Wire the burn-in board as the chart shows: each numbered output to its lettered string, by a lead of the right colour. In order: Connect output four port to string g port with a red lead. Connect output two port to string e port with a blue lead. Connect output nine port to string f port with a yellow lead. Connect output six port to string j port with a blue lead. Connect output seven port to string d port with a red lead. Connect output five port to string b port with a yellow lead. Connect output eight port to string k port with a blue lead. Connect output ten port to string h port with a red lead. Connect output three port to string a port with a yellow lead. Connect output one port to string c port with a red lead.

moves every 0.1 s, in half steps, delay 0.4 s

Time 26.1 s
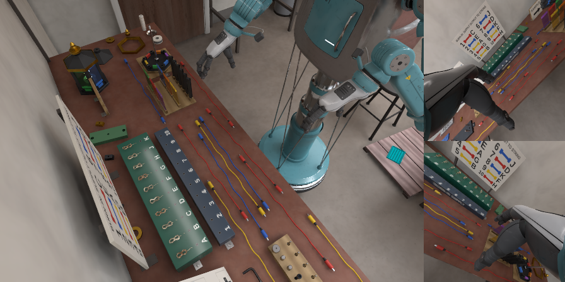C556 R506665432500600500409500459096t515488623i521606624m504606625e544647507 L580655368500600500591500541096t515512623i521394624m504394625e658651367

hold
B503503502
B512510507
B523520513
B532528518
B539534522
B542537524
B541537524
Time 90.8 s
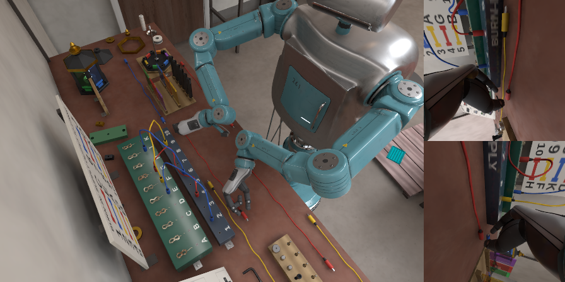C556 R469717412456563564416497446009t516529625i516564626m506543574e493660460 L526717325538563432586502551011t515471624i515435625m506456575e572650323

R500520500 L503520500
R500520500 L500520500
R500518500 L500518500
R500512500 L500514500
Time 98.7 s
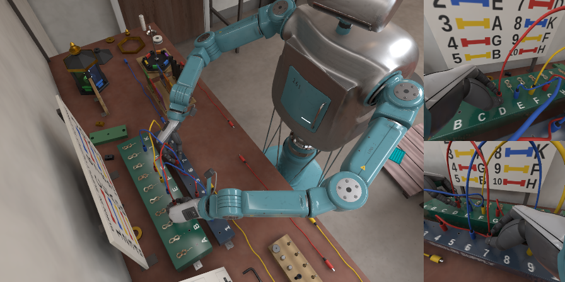C556 R468710369532577444412503452001t516536625i516558625m507544564e497675477 L472704324463576553582501557002t516466624i516443626m507455564e582662316

Rt501518494i503483494 Lt500483494i503518493
R501516501t501524490i503477490 L503516503t501477491i504523490
R500520503i503476489 L503520503t502476490i505524489
R500524503t501525490 L503524503
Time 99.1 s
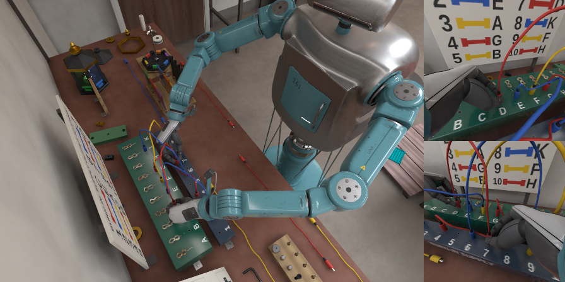C556 R468710369532577444412503452001t516536624i517558625m507545563e497675477 L472704324463576553582501557001t516465624i516443626m507455563e582662316

R500528503 L501528504
R501532501 L501530504
R501534501 L501532504
R501526501 L501526504
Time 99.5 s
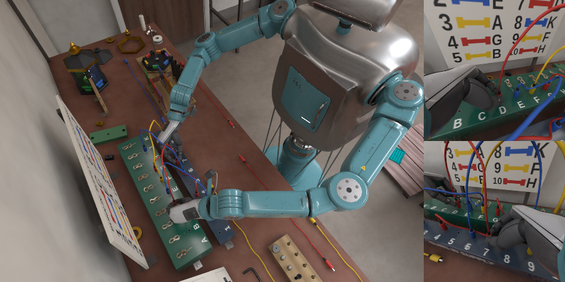C556 R468711369532576444412502452000t517537624i518558625m507545563e497675477 L472704324462576553582501557000t516465624i516444626m507455563e583663316

hold
hold
R501516501t501522491i503479491m500499501 L501518501t500488496i502513495
R501508501t500511496i501490496m500499505e496492501 L501512501t499500500i500501500
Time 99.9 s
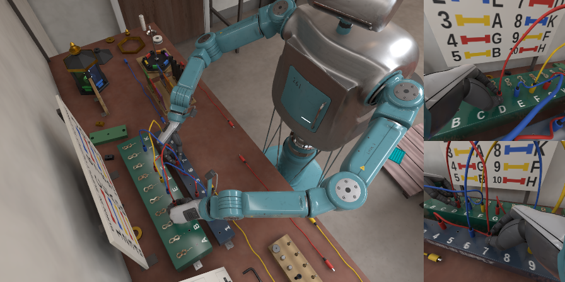C556 R468712369532576443412502452000t517536624i517557625m507545563e497676477 L472706325462575553582502557000t516464623i516444626m507455563e582664317

R500502503t499498499i499502499m500499508 L503506500t500501500i500499500
R500496506t499493500i499507500m500499509 L504500499t500501500i500499500
R495492512501500501500t499492500i499507500 L505488493t500502500i500499500
R490486519500500506500 L511478485t500503500i500498500
R494478527498500510500t499498500i499502500m499500502 L521462473496500504500t499505500i499494499m500502503
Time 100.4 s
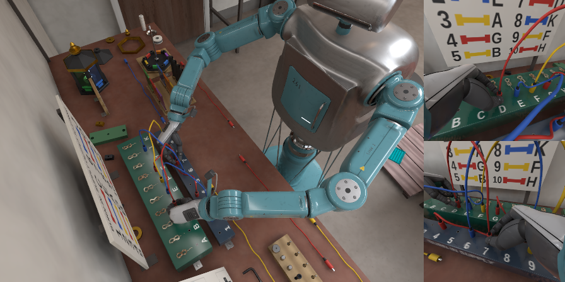C556 R468712369532576444412503452000t516536624i516558625m507544566e497676477 L472706325463576553582501557002t516465624i516442626m507455563e582664316

R502472533501500513500 L529448463490500509500t499503500m500503505
R519472531503500516500t500501500i500499500 L535440461483500517500m500501507
R534476526505500517500 L539442463479500521500i500499500
R538480522505500517500 L541444468476500524500m499500503
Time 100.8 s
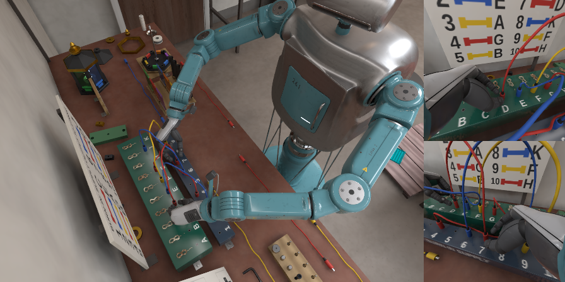C556 R467710372530578445412501452011t515528624i515565625m507543573e496674480 L474703322463576553582501557005t516468624i516440626m507455563e584663315

R536480522506502516500 L541444474475500523500t500501501m499500502e561486470
R531480520509502513500 L538442480472498520500m500500502
R527478521511502512500 L538440482471496515500m500500502
R524478521511500512500 L544442493470492508500m500500502
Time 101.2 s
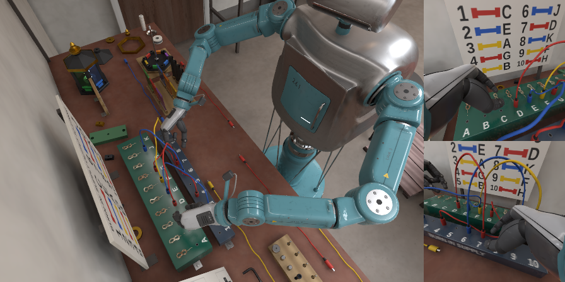C556 R471704379521582446412491452010t515529624i515564625m506543574e497673487 L481691314453577542581519556009t515470624i515435625m507457570e595659307

R520476522512502511500 L554446500470488503500
R517476522514502509500 L567456515475488493500m500499502
R516478521512502508500 L579470529480488483500
R515482516509502508500 L583486539486488475500e533468489
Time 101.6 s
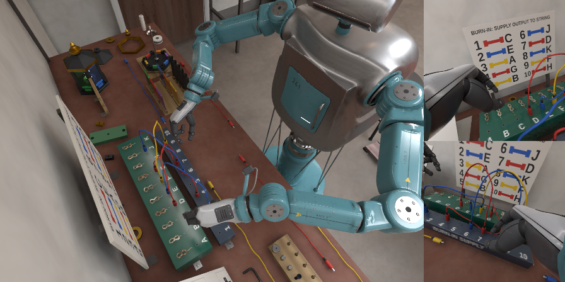C556 R477700384511587451413485453010t515529624i515564625m506543574e497672491 L490678309442578524576541551010t515471625i515436625m506458572e607657302

R510484515508502506500 L584496543490490471500e525466491
R509486513508502506500e493482501 L582502544495492470500e517470495
R511486512508500506500e494484500 L580504544496492469500
R509486510507500505500e497490500 L570504539496494471500
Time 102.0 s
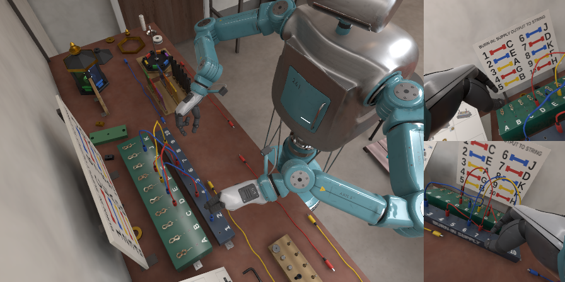C556 R481695389504591459413483453009t515529624i515564625m506543574e496669493 L505669312446584505574545550010t515471625i515436625m506457574e617654299

R508492509505500503500e497494500 L556506533497496476500
R504496504 L533506519499498484500
R501498501 L512504508499500493500
hold
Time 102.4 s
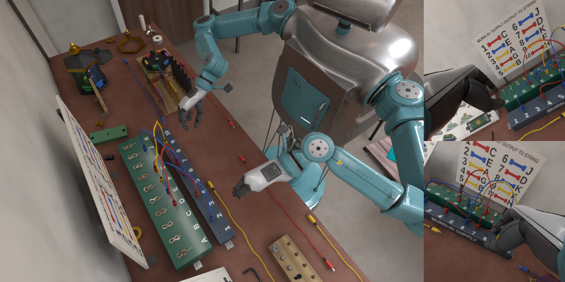C556 R483692392499593464414481453009t515529624i515564625m506543574e495666493 L523669321463593497578532554010t515471625i515436625m506457574e621648298

hold
hold
hold
hold
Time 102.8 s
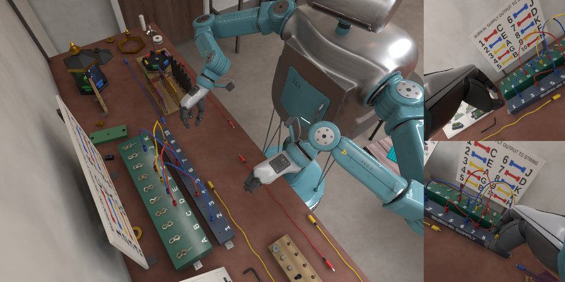C556 R484691393498594465414481453009t515529624i515564625m506543574e495665493 L529670325471596495580527554010t515471625i515436625m506457574e621646297

L499500501
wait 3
R511500482508502500500t500493500i500507500
R525500465518502502500t500488500i500512500
R534500451524502503500t500483500i500517500
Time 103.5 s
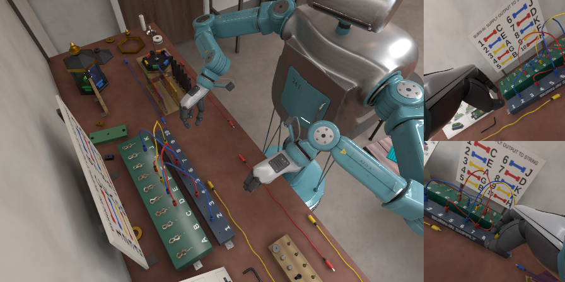C556 R484691393498594465414481453009t515529624i515564625m506543574e495665493 L529670325472596496580526554010t515471625i515436625m506457574e621645298

R537500448525502504500t500482500i499518500
R538500447527502503500t500481500i500518500 L500502500501500499500
R539504444528502504500t500482500i500518500 L501502499
R539510444528502504500t500482499i500516499e513480395 L503504495500500497500
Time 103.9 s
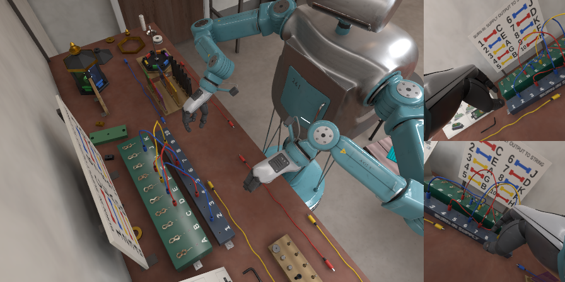C556 R487691388497596474414484452022t515521624i516573625m506543574e493666485 L529670325472596496580526554010t515471625i515436625m506457574e621645298

R538514447525500504500t500486498i500512498e520480402 L506504492500500494500
R537520448525498504500e525478411 L508506491500500494500
R537526448525498504500e528470414 L508506488500500494500
R535528450524500503500e534476418 L509508484502502493500
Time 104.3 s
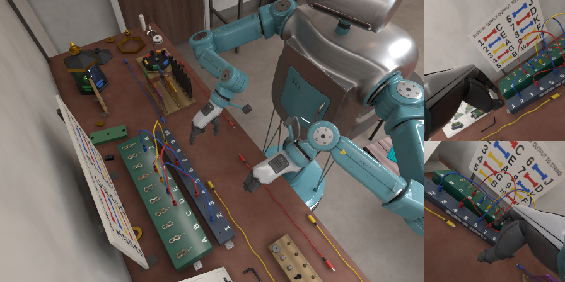C556 R495692377494600493413491451056t515499625i515597625m506543574e493664462 L529671325472596496580525554010t515471625i515436625m506457574e621645298

R532530452522500504500e541490423 L511508482502502490500
R532534452524498503500e547490426 L512510481502500490500
R531536454524496503500e551482428 L514512480502500487500
R525536456524496503500e555484432 L519516470502502482500
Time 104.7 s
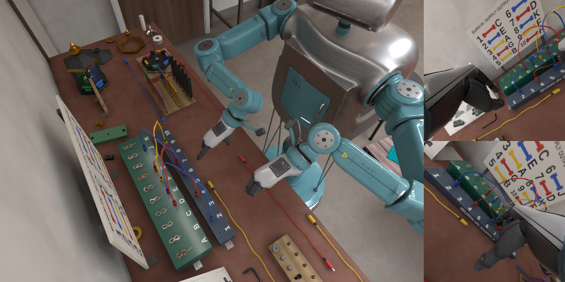C556 R503697367491599512414498449071t515488623i515605624m506543574e498658443 L531672322477597496581521554010t515471625i515436625m506457574e622645297

R516534461524498500500 L523518463503504479500
R504526472520498498500 L525520462503504479500
R495516486514498498500 L523518466502502482500
L514512480501500489500
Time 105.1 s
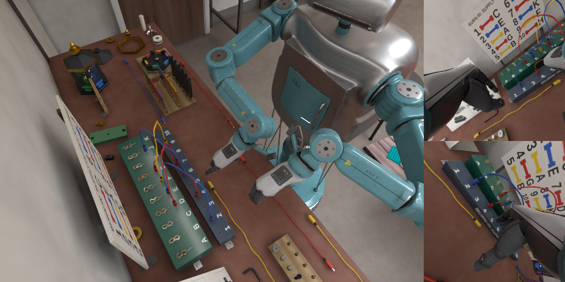C556 R510704358488595530414506449072t515488623i515605624m506543574e508655426 L534674318485599498583513554010t515471625i515436625m506457574e625645297

R497502500
hold
hold
hold
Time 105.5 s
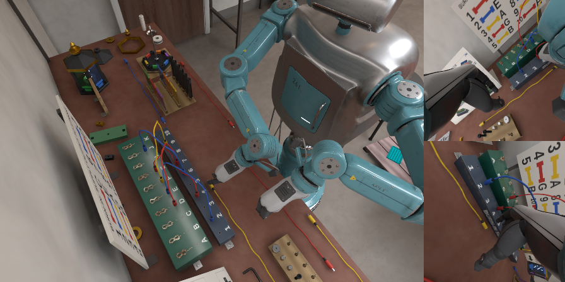C556 R510708353489590543415514449072t515488623i515605624m506543574e519654416 L540678310499600501585500552010t515471625i515436625m506457574e628644297

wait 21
R500522497
R499544493501498499500
R499548493
R497542497
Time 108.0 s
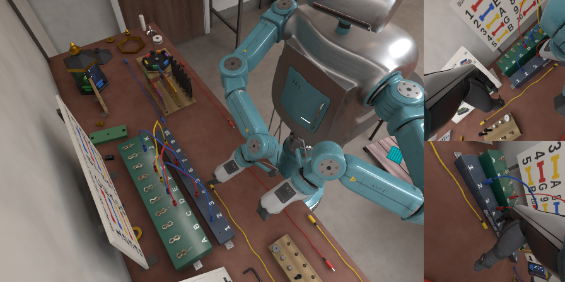C556 R510708353489590543415514449072t515488623i515605624m506543574e519655416 L540679310500600500585500552010t515471625i515436625m506457574e628644297

R500534500
R500526500
R503516500
R507510505
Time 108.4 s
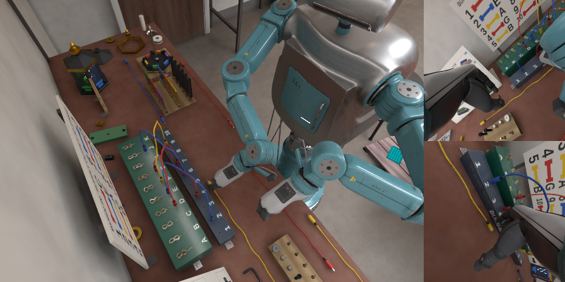C556 R510715352489589543416515448072t515488623i515605624m506543574e521658415 L540679310500600500585500552010t515471625i515436625m506457574e628644297

R515504511
R523500514
R530500519
R531500520
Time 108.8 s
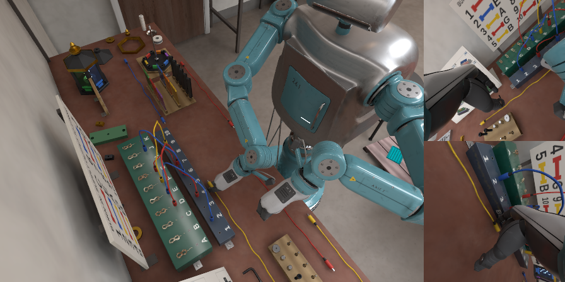C556 R510721352489590543416514448072t515488623i515605624m506543574e522661415 L540679310500600500585500552010t515471625i515436625m506457574e628644297

R531500520e493500507
R527498516
R514484506
R499470499
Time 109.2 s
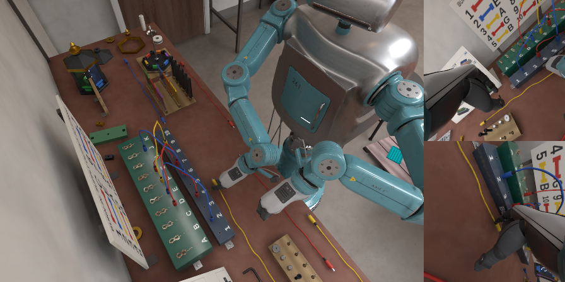C556 R515722355489590543416514448072t515488623i515606623m506543574e521663417 L540679310500600500585500552010t515471625i515436625m506457574e628644297

R489456494
R489452494
R495466497
hold
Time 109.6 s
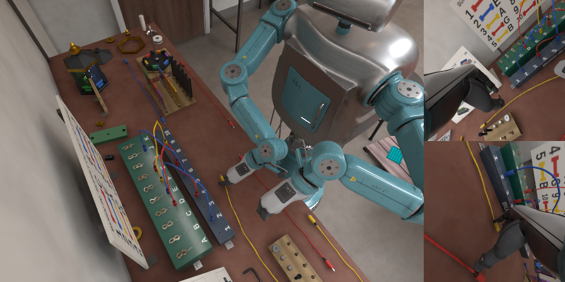C556 R520720358489590543416514448072t515488623i515606623m506543574e519662418 L540679310500600500585500552010t515471625i515436625m506457574e628644297

hold
hold
hold
hold
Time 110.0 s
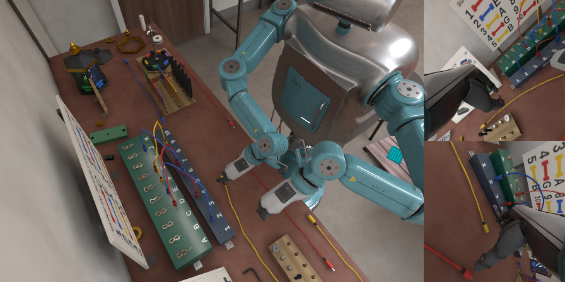C556 R518712357489590543416514448072t515488623i515606623m506543574e518658417 L540679310500600500585500552010t515471625i515436625m506457574e628644297

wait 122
R489500497494506505500t500506502i500494502
R481502493490512509500t500513502i500486502
R475504490488516513500t500517501i500483501
R474506489488516513500i500487500
R476510492488514513500t500510500i500490500
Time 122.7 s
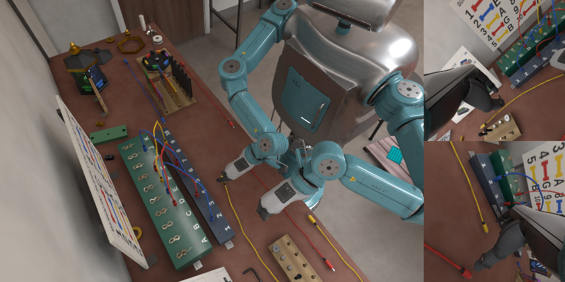C556 R518712357489590543415514449072t515488623i515605624m506543574e518658417 L540679310500600500585500552010t515471625i515436625m506457574e628644297

R481514493491512511500t500511500i500488500
R490510495494506505500t500514500i500488500
R497502497497502503500t500512500i500488500
Rt500509500i500488500
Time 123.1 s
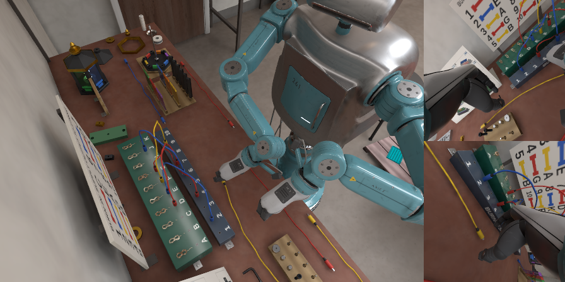C556 R512713355485592536409502458046t515505624i515587625m506543574e519659417 L540679310500600500585500552010t515471625i515436625m506457574e628644297

Rt500508500i500490500
Rt500509500i500494500
Rt500501499i500497499
Rt501508498i501489497m500500498
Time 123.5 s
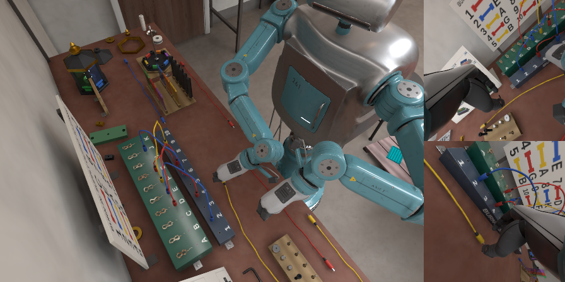C556 R511714354483593533408496462025t515519624i515573625m506543574e520660417 L540679310500600500585500552010t515471625i515436625m506457574e628644297

Rt500503500i500499500m501500500
Rt501506499i501496499
Rt501513497i502490497m500500498
R497506500t500498501i499503501m500500501
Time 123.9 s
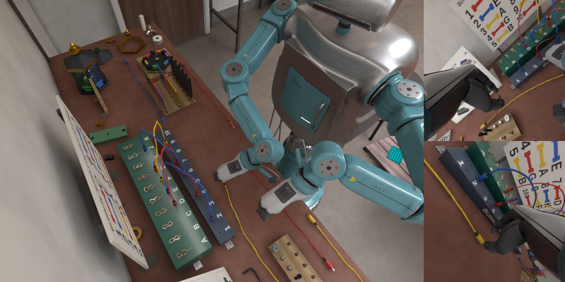C556 R511714354483593533408496462014t515526624i516565625m506543574e520660417 L540679310500600500585500552010t515471625i515436625m506457574e628644297

R496520498t500503500i500498500m500500499
R496530498501500499500t499493502i498509502m500500502
R499530499i499505501
R500524500
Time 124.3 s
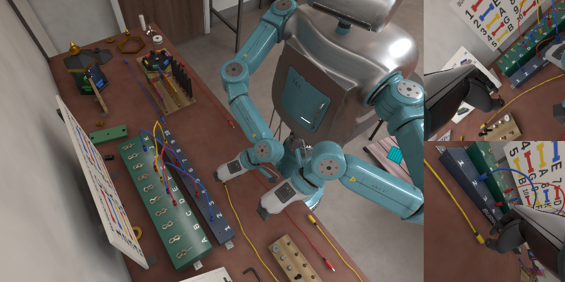C556 R510714354483593533408496462000t516536622i517556623m506543573e520660417 L540679310500600500585500552010t515471625i515436625m506457574e628644297

R500518500
R500516500e504516502
R500512500e504516502
R500508500
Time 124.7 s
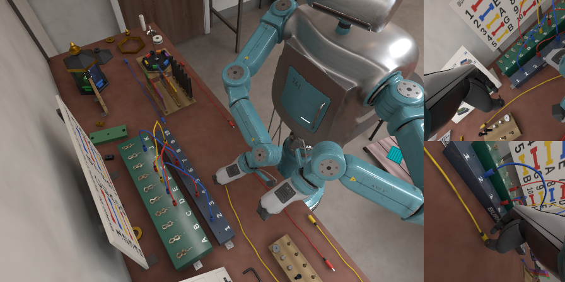C556 R510720353483593534408497462008t515530624i515563625m507543574e522662416 L540679310500600500585500552010t515471625i515436625m506457574e628644297

hold
hold
Rt501502500i500499500
Rt501505500i500495500
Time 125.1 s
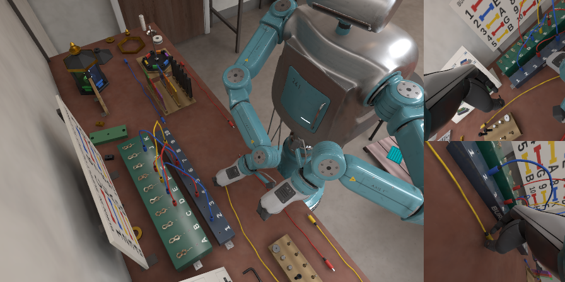C556 R510723353483593534408497462010t515529624i515564625m506543574e522665417 L540679310500600500585500552010t515471625i515436625m506457574e628644297

hold
Rt501505500i500495500
Rt501505500i500495500
Rt502505500i501495500
Rt502506500
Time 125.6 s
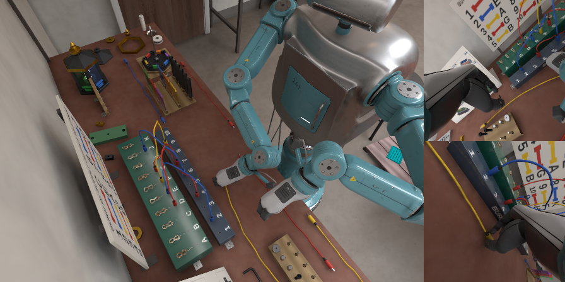C556 R510723353483593534408497462007t514530624i515562625m506543574e523665417 L540679310500600500585500552010t515471625i515436625m506457574e628644297

Rt502505499i501496499m500500499
Rt502509497i501493497m500500497
Rt502510496i501491496
Rm500500497
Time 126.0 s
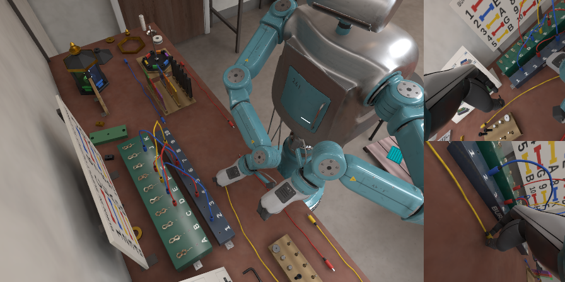C556 R510723353483593534408497462002t514533625i516558626m506543574e523665417 L540679310500600500585500552010t515471625i515436625m506457574e628644297

Rt503511497i502490497m500500497
Rm500500497
Rm500500497
hold
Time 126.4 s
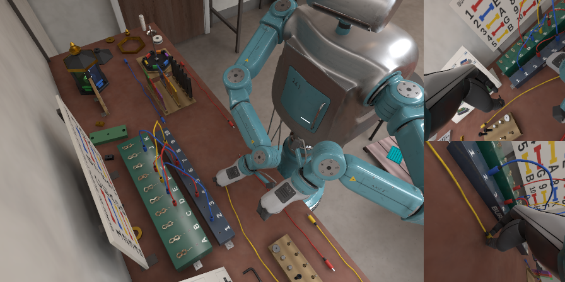C556 R510723353483593534408497462001t514534624i516556625m506543572e523666417 L540679310500600500585500552010t515471625i515436625m506457574e628644297

R500502500t502512497i501490497m500500497
R499496501t502514496i501488496m500500497 L495500507490502495500
R497488503i502488496m500500497 L488502516478504487500
R497482505t502510497i502491497m500500497 L485502522471504483500
R497480508t502507498i501494498m500501498 L485502522468504483500
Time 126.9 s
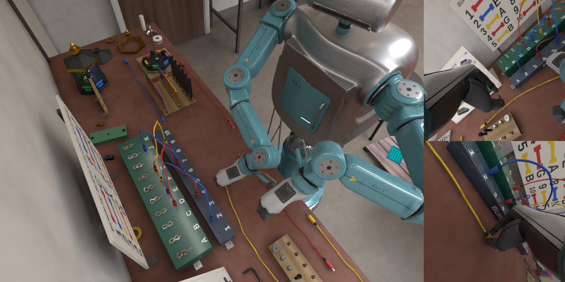C556 R510723353483593534408497462001t514534624i517556625m507544568e523666417 L540679310500600500585500552010t515471625i515436625m506457574e628644297

R493480525m500501500 L486506520468504483500
R486482545500498500500 L486514520468502483500
R478488562500496500500i501493498m500500502 L488522519472502487500
R476492575500494500500t501509497i501492497m500500501e438496566 L491526516478502490500
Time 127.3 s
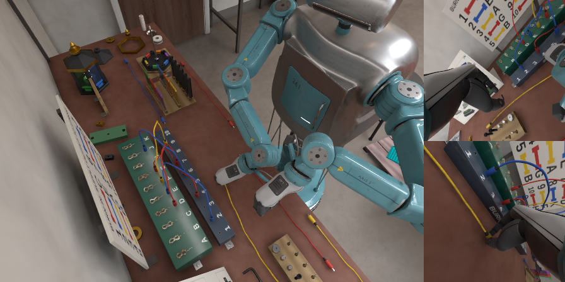C556 R510721354483593534408497462001t514534625i517556626m507544565e521665417 L538679313508599487586500550010t515471625i515436625m506457574e620644298

R476494581500494500500t501510497i501490497m500500499 L494528511484502491500
R474496582501494499500t502511497i502489496 L495528510486502494500e474502510
R474498582501496499500t502513496i502488496 L495528507488502495500
R474500582503496500500t502514496i502487495m500500499 L495528507489502494500
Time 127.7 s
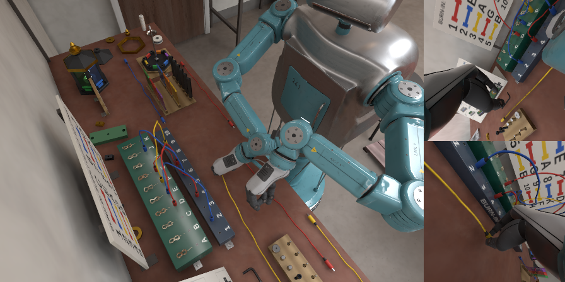C556 R507717363482593533408496460001t514534625i516557626m507545565e513664425 L535681316518592466587501549010t515471625i515436625m506457574e606643300

R474502582503494500500 L497532508489502494500
R474504582500494500500e467492583 L495534510488502495500
R474504582500494500500 L494538511486500494500
R474506582t502510497i502491497m500500499 L492544509485502492500
